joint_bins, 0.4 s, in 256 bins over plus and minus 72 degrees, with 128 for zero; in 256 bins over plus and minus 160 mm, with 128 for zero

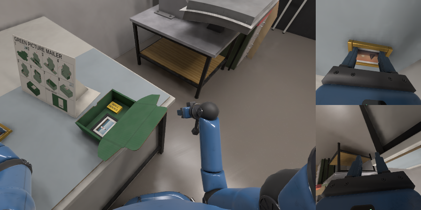R joints 4 -1 124 13 -90 -5, 521 -197 11, 56 19 -81, -13 98 14, 40. L joints 49 42 70 -1 -101 7, 481 690 32, 10 16 -98, -84 55 0, 60. Torso joints 626. Base. Camera 103 -10 663, 59 -7 -80, -12 -99 0

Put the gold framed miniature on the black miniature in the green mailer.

128 128 128 128 128 128 108 128 132 127 129 124 133 255 128 128 128 128
